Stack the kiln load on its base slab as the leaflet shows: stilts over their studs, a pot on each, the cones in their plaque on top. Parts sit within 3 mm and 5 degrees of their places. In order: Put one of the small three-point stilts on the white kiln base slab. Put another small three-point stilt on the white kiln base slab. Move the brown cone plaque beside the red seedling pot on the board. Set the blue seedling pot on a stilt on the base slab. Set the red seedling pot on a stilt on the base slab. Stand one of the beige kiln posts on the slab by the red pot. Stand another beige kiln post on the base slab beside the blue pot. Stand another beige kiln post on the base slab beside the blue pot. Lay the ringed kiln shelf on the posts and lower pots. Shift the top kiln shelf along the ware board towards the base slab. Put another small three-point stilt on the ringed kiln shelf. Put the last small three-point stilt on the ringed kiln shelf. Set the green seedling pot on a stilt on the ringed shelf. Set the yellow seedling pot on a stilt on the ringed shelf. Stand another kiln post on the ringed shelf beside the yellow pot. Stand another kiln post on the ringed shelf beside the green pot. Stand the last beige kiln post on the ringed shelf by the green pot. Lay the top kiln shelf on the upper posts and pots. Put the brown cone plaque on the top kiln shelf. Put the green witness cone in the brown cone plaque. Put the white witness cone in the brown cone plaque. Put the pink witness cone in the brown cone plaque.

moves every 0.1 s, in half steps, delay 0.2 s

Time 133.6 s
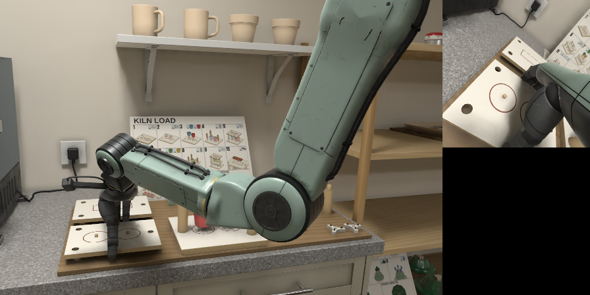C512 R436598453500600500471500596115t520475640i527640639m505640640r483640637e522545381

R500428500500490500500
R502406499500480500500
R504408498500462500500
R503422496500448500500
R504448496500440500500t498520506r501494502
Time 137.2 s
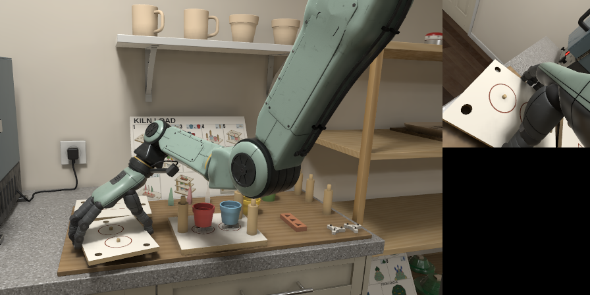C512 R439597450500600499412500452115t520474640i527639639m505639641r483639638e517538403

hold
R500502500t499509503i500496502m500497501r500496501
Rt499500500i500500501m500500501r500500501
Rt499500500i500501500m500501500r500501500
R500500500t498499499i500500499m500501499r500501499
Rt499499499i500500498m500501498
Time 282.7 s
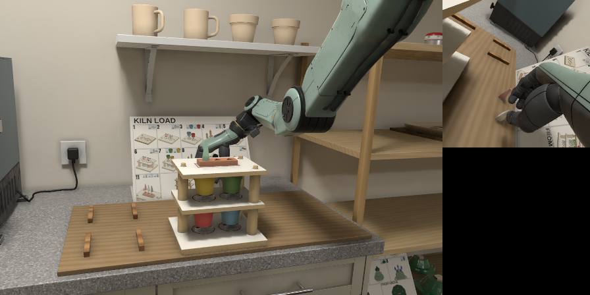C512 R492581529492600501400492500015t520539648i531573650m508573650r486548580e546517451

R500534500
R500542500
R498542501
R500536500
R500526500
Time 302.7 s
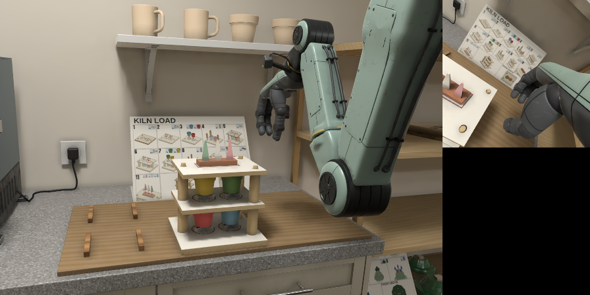C512 R534536485498600501471499596051t519521649i531592650m509591650r486549580e558546405

R504516500t500488500i500511500m500511500
Rt500488500i500511500m500511500
Rt500489500i500511500m500511500
Rt500489500i500510500m500511500
Rt500489499i500509500m500511500
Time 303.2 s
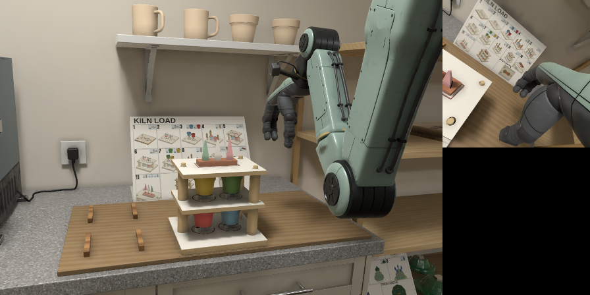C512 R537539487500600500472500596087t519503649i531609650m509609650r486549580e559546403

Rt500490499i500506501m500511500
R499500498t500493499
Ri500504499
Ri500504499
hold
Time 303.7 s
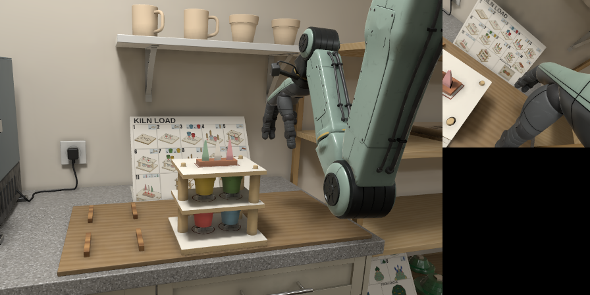C512 R537539487500600500472500596115t519488648i531621650m509625650r486549580e558546403

hold
hold
hold
hold
hold
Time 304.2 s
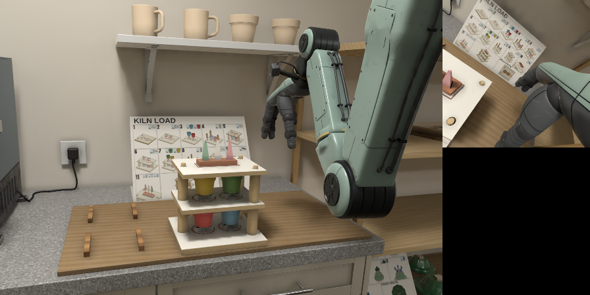C512 R537539487500600500472500596115t519487647i531625649m509625650r486549580e558546403

hold
hold
hold
hold
hold
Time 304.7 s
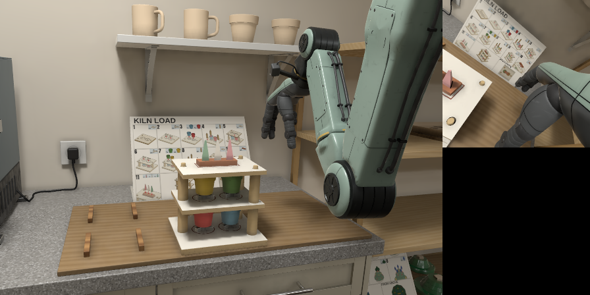C512 R537539487500600500472500596115t519487647i531625649m509625650r486549580e558546403

done
